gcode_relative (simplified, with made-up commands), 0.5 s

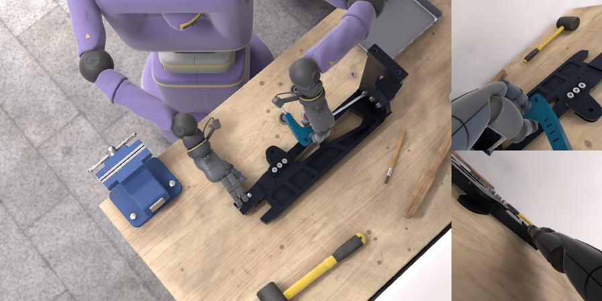R 672 168 -12, 33 25 -91, 74 54 41, 26, tips 51 88 63, 26 130 85, 7 130 85. L 559 384 109, -10 -17 -98, -73 -66 19, 11, tips 17 -25 105, 26 -52 106, 7 -52 106. Camera 1175 323 1672, -33 -9 -94, -4 100 -8

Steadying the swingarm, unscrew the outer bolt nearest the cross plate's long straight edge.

T1 G91 G1 X0.0 Y0.0 Z0.0 A0.0 B0.0 C0.0 S11.0
T1 M100 (index) 0.0 0.3 -0.9
T1 M100 (middle) 0.0 0.9 -0.1
T2 G91 G1 X-1.4 Y-1.6 Z-3.0 A1.0 B-0.5 C-0.6 S0.0
